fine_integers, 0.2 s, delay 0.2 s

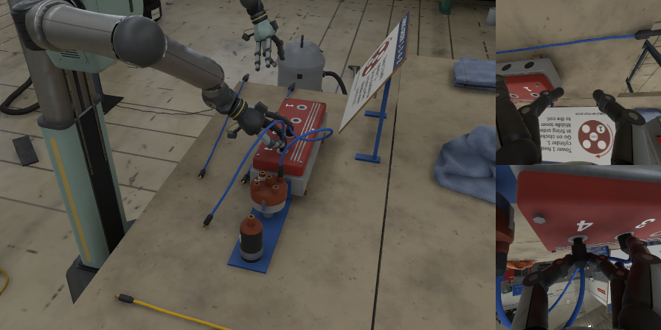R 620 -40 962, 73 23 -65, -23 97 9, 15, tips 0 -14 143, 23 79 145, 0 18 148, -23 68 149. L 490 420 1005, 47 -10 -88, 22 98 0, 45, tips 0 32 145, 23 -103 129, 0 -31 146, -23 -102 129. Base. Camera 864 -1124 1682, -25 77 -59, 95 30 -1
62014,-3990,96221,-2159,22734,2257,1458,0,-1394,14294,2303,7882,14488,0,1834,14778,-2303,6788,14874,49018,42005,100456,2950,26292,-718,4520,0,3229,14488,2303,-10275,12885,0,-3061,14648,-2303,-10230,12941,0,0,0

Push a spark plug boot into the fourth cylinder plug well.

61939,-3976,96168,-5545,22293,3368,0,0,1487,12590,2303,7843,14506,0,-3094,11359,-2303,7761,14487,49008,42029,100368,2949,26298,-717,4517,0,3268,14494,2303,-10297,12860,0,-3071,14642,-2303,-10155,12988,-2,-11,0
